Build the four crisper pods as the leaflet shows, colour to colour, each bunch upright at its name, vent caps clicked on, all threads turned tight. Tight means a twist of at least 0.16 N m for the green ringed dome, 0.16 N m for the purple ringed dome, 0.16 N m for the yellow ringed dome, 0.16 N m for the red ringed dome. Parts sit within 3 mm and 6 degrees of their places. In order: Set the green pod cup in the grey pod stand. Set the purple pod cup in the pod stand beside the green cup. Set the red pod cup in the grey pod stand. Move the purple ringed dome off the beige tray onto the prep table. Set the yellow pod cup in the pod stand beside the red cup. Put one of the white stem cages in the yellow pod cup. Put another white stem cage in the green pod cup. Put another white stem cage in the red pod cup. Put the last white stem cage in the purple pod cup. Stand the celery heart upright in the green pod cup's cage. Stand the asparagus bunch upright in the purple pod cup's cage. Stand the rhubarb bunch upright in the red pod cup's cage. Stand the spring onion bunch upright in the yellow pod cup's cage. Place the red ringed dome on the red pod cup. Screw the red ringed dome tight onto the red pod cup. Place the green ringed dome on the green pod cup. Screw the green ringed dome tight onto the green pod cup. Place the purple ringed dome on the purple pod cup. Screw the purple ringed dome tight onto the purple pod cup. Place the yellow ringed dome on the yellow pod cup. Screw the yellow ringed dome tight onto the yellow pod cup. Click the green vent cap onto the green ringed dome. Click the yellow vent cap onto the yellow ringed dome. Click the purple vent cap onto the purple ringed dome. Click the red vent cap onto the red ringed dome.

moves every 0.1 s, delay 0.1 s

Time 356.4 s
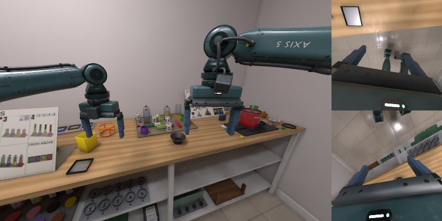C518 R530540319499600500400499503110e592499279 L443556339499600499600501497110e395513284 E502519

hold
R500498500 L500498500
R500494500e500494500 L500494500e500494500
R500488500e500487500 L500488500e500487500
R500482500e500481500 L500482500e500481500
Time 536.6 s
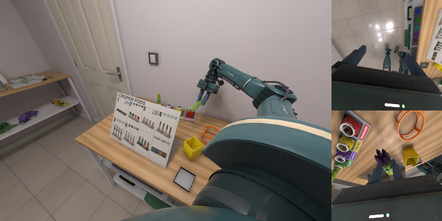C535 R549588394481597485563500422027e585549333 L382550273500600499575501566110e385506199 E459536

R474500525519472482500
R474501526521472484500
R474501527522472486500
R473501527523472489500
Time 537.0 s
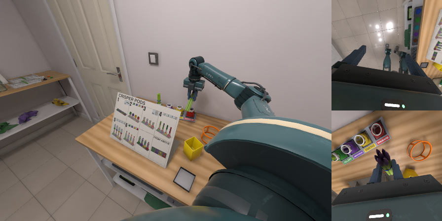C535 R538588405507599513589500454027e576551338 L382550273500600499575501566110e385506199 E459536

R470502527524472492500
R469503527525472494500
R468504526526472497500
R468506526526472500500
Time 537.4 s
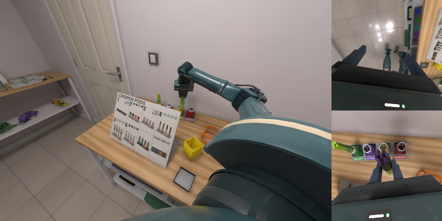C535 R525589417503586551600500494027e577553337 L382550273500600499575501566110e385506199 E459536

R468510524524473503500e512500493
R470514521522476504500e508502495
R480515513515484503500e505505496
R491516505507492502500
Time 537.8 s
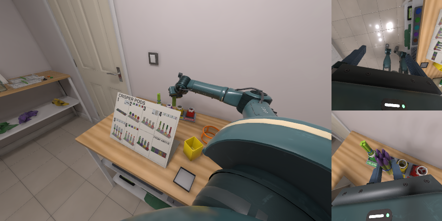C535 R513594426480566572596499528027e579555335 L382550273500600499575501566110e385506199 E459536

R498512502
R501506501
R501503500
hold
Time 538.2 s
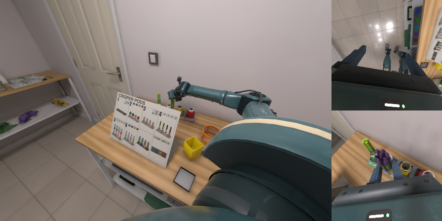C535 R512597426477564573595500530027e580556335 L382550273500600499575501566110e385506199 E459536

hold
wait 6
R501500499
hold
hold
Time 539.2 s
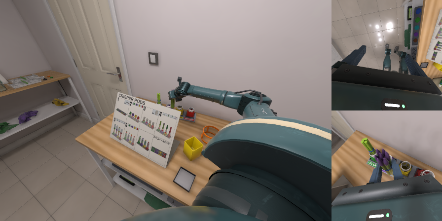C535 R513598426477565573595500530027e580556335 L382550273500600499575501566110e385506199 E459536

hold
R496499510
R492499522
R488500534
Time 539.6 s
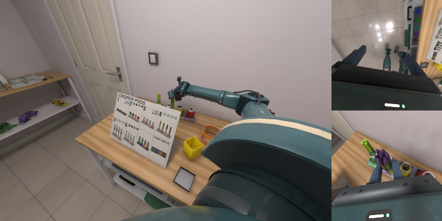C535 R511597431477565573595500530027e576557337 L382550273500600499575501566110e385506199 E459536

R486501539
R489507529
R495513514
R500515504
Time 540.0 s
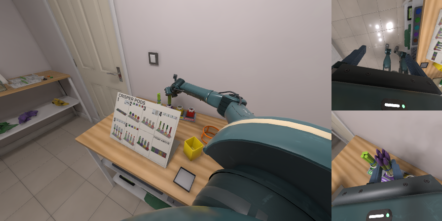C535 R507601442477565573595500530027e563561341 L382550273500600499575501566110e385506199 E459536

R500512501
hold
R500502500
hold
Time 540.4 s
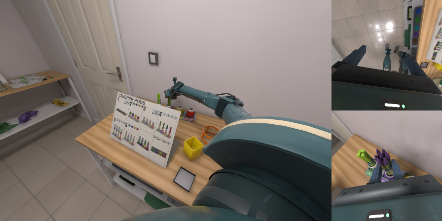C535 R507604443477565573595500530027e562563341 L382550273500600499575501566110e385506199 E459536

hold
R500508500
R500518500
R500526500
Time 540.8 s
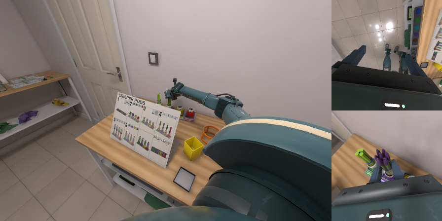C535 R507609443477565573595500530027e562564341 L382550273500600499575501566110e385506199 E459536

R500528500
R500522499
R500514499
hold
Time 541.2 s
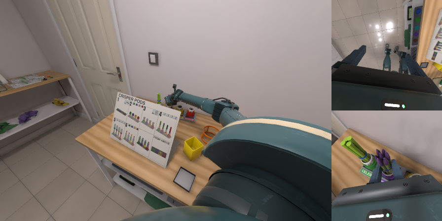C535 R507618443477565573595500530027e559568341 L382550273500600499575501566110e385506199 E459536

R500502500
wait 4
R499499500
R499498501
R498499501
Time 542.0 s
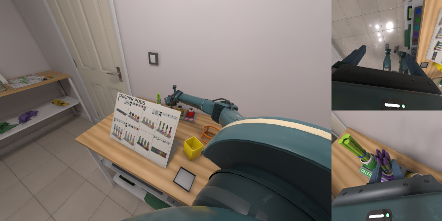C535 R507617443477565573595500530027e559568341 L382550273500600499575501566110e385506199 E459536

R499501500
hold
hold
hold
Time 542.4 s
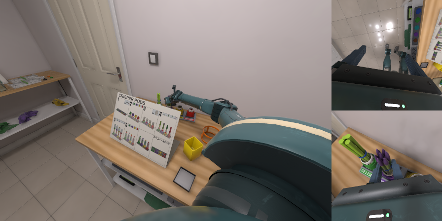C535 R506618443477564573595500530027e559568341 L382550273500600499575501566110e385506199 E459536

hold
hold
R500501500500500500515
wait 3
R500496500
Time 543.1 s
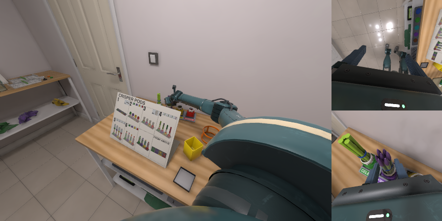C535 R506618443477564573595500530042e559568341 L382550273500600499575501566110e385506199 E459536

R500490500
R500480501
R500468501
R500460500
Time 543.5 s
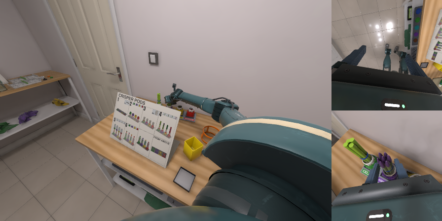C535 R506609443477564573595500530042e561565341 L382550273500600499575501566110e385506199 E459536

R501458500
R500465500
R500475500
R500487500
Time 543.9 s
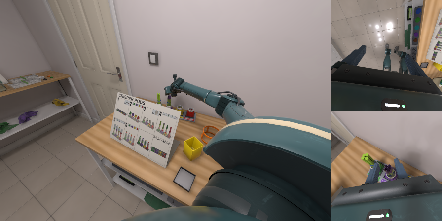C535 R506595443477564573595500530042e563560342 L382550273500600499575501566110e385506199 E459536

R500495500
hold
hold
hold
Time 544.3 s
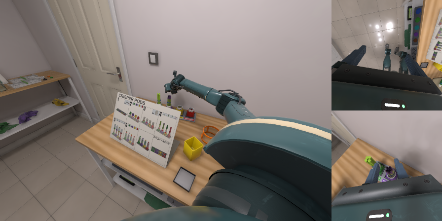C535 R506593443477565573595500530042e563560342 L382550273500600499575501566110e385506199 E459536

B497498499
B487494495
B473489490
B460483486
B452479484
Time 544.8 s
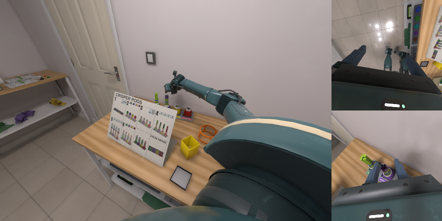C535 R507593443478565573595500530042e567560340 L382550273500600499575501566110e388506199 E459536

B447477482
B447477481
B451479483
B460483486
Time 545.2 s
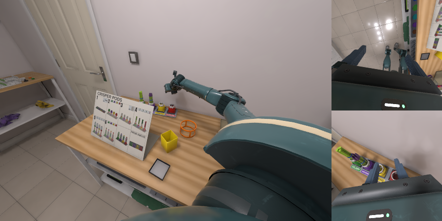C535 R506593443477564573595500530042e566560341 L382550273500600499575501566110e387506199 E459536

B472488490
B486494495
hold
hold
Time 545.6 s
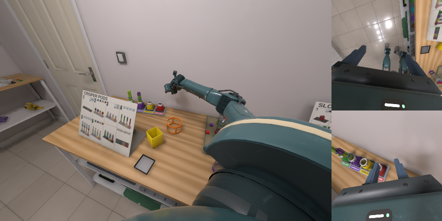C535 R506593443477564573595500530042e562560342 L382550273499600499575501566110e384506199 E459536

B500500500
B497499499
B496498498
B495498498
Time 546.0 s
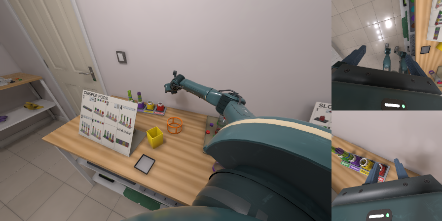C535 R506593443477565573595500530042e563560342 L382550273500600499575501566110e385506199 E459536

B494497498
B494497498
B494497498
B493497498
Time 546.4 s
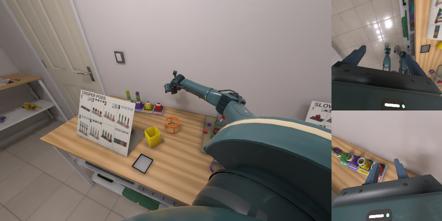C535 R506593443477564573595500530042e563560342 L382550273500600499575501566110e385506199 E459536

B492497497
B491496497
B491496497
B491496497
